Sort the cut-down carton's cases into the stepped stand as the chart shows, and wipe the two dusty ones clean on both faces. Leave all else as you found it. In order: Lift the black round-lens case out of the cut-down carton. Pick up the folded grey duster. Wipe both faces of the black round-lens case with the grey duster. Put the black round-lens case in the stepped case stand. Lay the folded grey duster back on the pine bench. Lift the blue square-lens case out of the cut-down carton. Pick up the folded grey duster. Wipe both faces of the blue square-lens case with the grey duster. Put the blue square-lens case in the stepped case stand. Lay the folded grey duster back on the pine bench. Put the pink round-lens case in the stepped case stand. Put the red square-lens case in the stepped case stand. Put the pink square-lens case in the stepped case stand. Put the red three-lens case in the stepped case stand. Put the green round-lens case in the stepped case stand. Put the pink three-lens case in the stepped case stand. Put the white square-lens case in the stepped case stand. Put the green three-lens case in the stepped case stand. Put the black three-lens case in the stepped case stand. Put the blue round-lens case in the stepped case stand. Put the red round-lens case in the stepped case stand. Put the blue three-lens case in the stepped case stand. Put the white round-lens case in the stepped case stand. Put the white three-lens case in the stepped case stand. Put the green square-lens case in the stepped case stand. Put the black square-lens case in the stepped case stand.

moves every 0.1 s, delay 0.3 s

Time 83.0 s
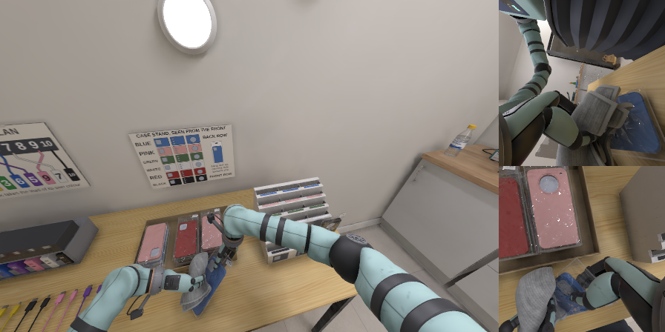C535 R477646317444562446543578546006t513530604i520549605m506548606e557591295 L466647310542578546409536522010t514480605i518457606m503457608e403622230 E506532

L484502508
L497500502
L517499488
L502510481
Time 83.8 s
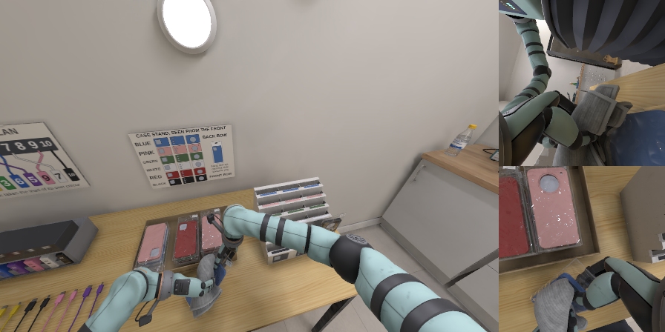C535 R476646316444562446542578546006t513530604i520549605m506549606e557591295 L467651302543578546410536522010t514480605i518457606m503457608e404621221 E506532

L512481524
L529470526
L535470518
L522477506
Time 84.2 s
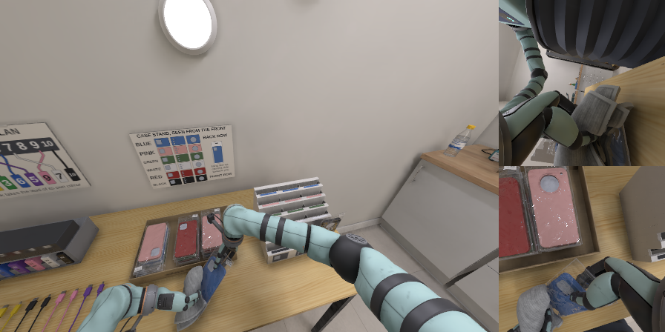C535 R477646317444563446543578546006t513530604i520549605m506549606e558591296 L463653303543578546410536523010t514480605i518457606m503457608e404621222 E506532

L502483496
L487480492500499499500e488492494
L478474494498498500500e482487496
L472475509493495500500e477484509
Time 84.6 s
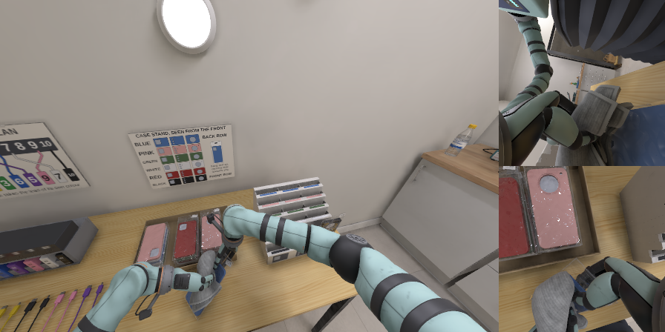C535 R476646316444562446542578546006t513530604i520549605m506548606e557591295 L470644306542578546409536522010t514480605i518457606m503457608e402621227 E506532

L469479525490492500500e477483523
L469482534488490501500e478483530
L469483536488489501500i496525486
L469483536488489501500
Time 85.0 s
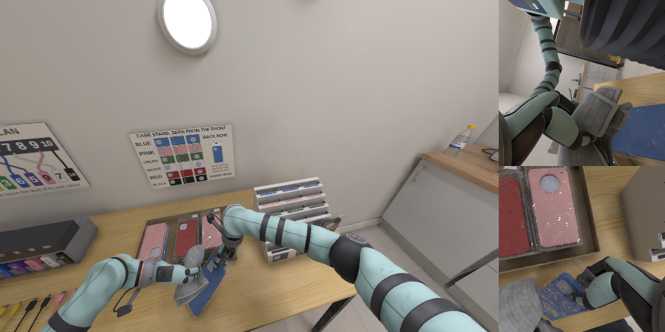C535 R477646317444562446543578546006t513530604i520549605m506548606e558591295 L459634311539582542408537512010t513480605i518457606m503457607e394615231 E506532

L469483535488490502500
R501498498 L468483535489490502500
L469483535489489501500t505461483
L472484532489490501500
